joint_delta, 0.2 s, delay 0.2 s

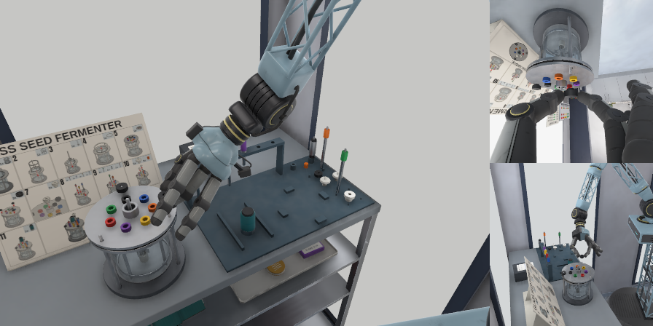R joints 4 36 24 123 71 37 131, 553 360 241, -7 76 -65, -100 -4 7, 23, tips 0 -25 175, 30 105 171, 0 21 178, -30 113 166. Torso joints 646. Camera 2 285 690, 81 -12 -58, -16 -99 -1

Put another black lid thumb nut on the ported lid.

R501519501497506494482485t500503499i500502499m500495498r500500499
